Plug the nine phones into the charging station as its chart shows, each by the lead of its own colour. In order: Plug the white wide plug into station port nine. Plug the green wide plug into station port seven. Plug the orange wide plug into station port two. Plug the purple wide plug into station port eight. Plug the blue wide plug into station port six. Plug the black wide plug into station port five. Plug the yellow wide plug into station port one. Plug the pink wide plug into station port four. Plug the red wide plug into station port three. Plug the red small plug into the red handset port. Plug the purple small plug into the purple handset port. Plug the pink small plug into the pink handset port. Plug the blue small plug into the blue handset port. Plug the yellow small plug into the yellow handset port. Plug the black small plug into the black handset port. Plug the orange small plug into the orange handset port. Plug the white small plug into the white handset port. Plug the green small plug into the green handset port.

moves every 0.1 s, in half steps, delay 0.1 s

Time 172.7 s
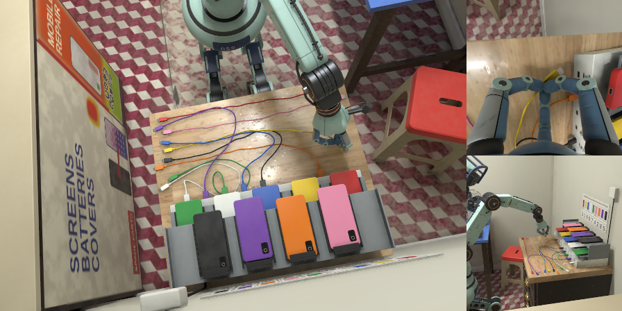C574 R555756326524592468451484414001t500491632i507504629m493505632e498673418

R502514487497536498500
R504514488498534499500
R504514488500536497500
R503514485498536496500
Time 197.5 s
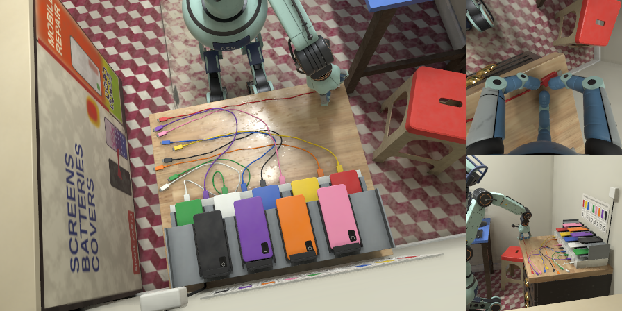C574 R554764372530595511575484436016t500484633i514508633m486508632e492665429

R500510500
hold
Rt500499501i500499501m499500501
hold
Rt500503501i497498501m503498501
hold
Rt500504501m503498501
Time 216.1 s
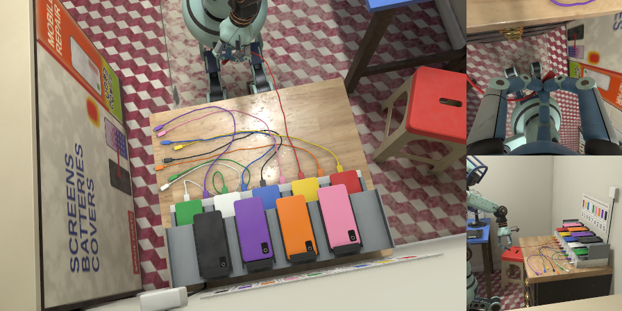C574 R486748394470594482413481546001t500488632i508503631m495503634e464657473

R599468482502476504500t500507496
R599472472502476504500
R594476464500476503500m511493491
R591478452498476503500
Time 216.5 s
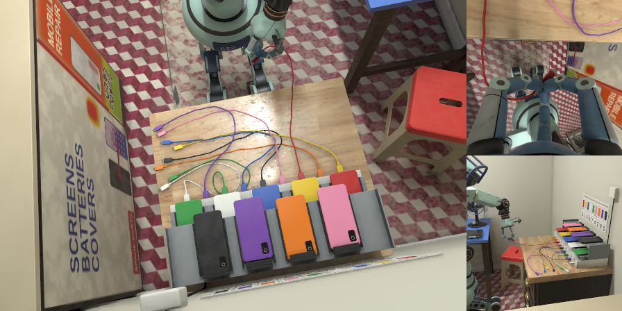C574 R508741388470593477407477530001t500489633i507503631m495503634e468657458

R585480445498476503500
R585484440498476503500
R584484437498476503500
R582484436498476503500
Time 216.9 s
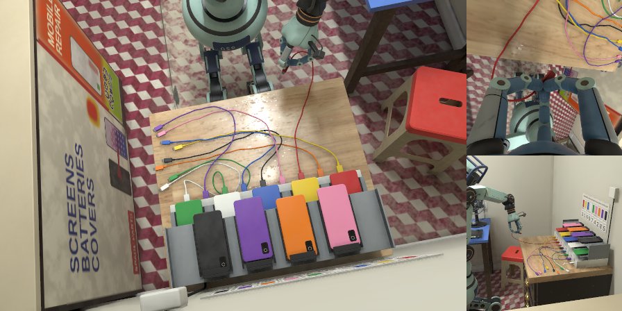C574 R527737376471591471404474513001t500489633i507503631m495503634e481658446

R578486432498476503500
R567488423496476502500
R554490413496476502500
R537494403495474504500
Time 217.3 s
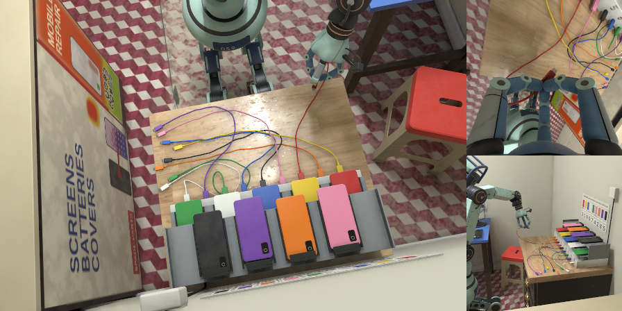C574 R544733360475590465404472496001t500489633i507503631m495503634e494663435

R524498397495474504500
R514502394496476502500
R508506395493476503500
R507516404493476503500
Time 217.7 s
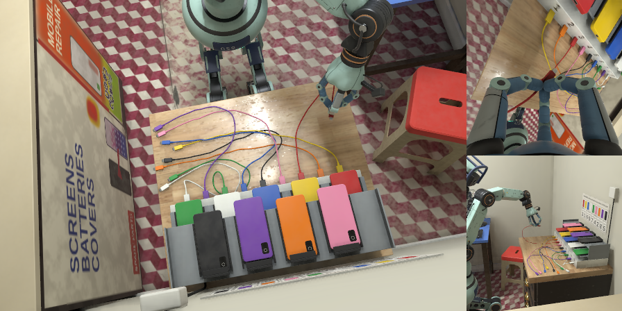C574 R549733337479589459407469479001t500489633i507503631m495503634e503670424

R508528417493478503500
R509544433494478501500
R509552445494480501500
R504538456496488502500
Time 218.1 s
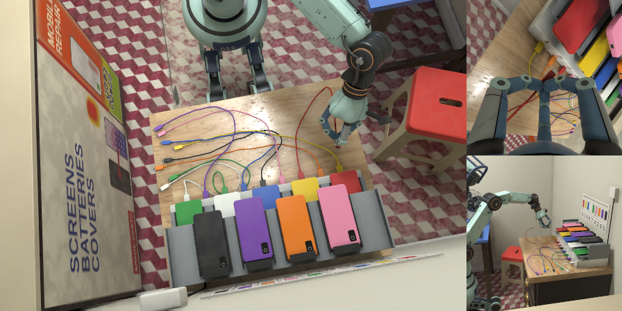C574 R551741321485587454413466465001t500489633i507503631m495503634e507677416

R499522463497492500500
R499508477t500506496i493497495m510494492
Rt500505497i494498497m509494494
hold
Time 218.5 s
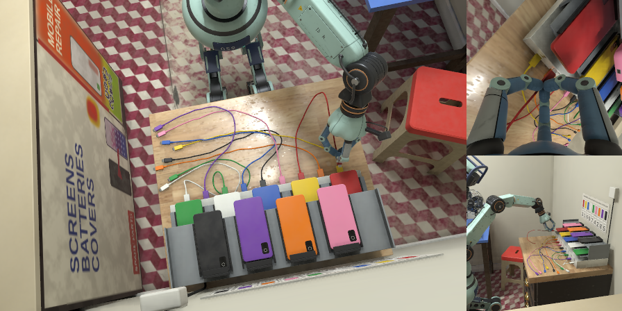C574 R552745314487587452415465461001t500489633i507503631m495503634e508680413

hold
Rm509494493
hold
hold
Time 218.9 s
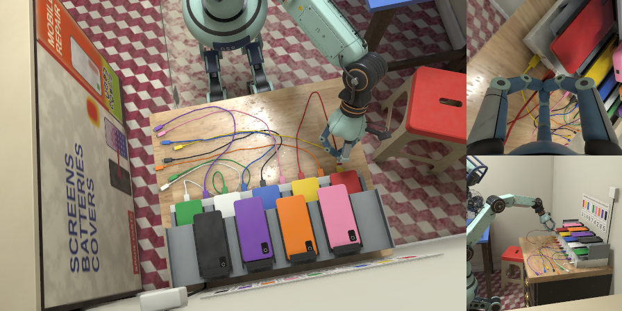C574 R552745314487587452415465461001t500489633i507503632m495503634e508679413

hold
hold
hold
hold
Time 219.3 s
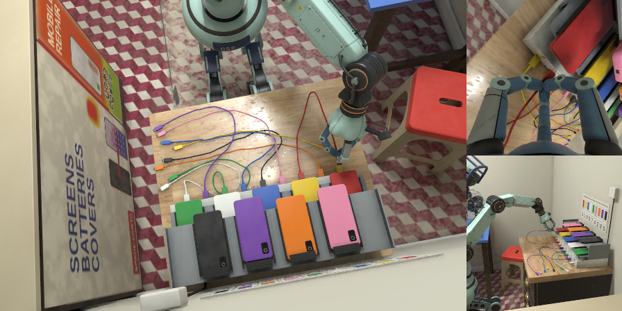C574 R552745314487587452415465461001t500489633i507503632m495503634e508679413

hold
R499500492499498494500
R499498484496496488500
R499498484497496490500
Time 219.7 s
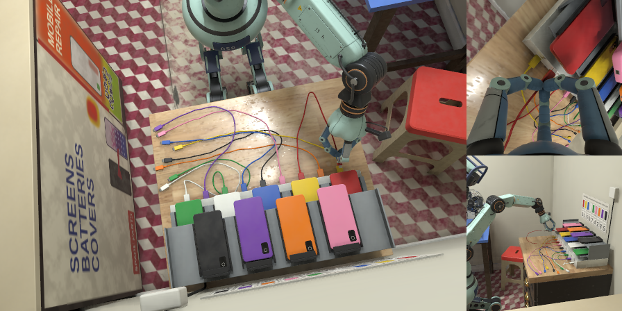C574 R552745313490587451414468461001t500489633i507503632m495503634e506679413

R500500490
R503502492
R502502494
R501502496
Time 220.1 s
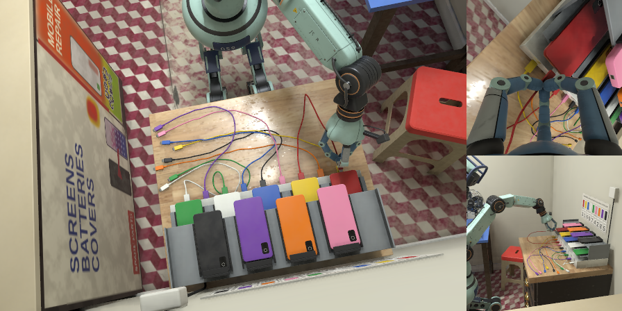C574 R552745311493586450414470460001t500489633i507503632m495503634e506680412

R501502496t500506496i493497495m510494492
R502502494t500507495i492497494m511493491
Rt500508495i491496494m512493490
R503500490
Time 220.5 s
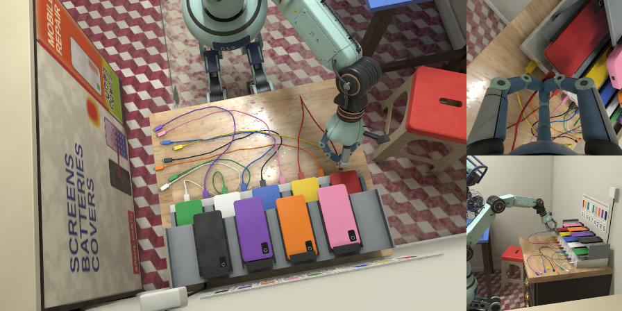C574 R552745311493586450414470460001t500489633i507503632m495503634e507680412

R502500487
R501502481
R502504480
R502502477
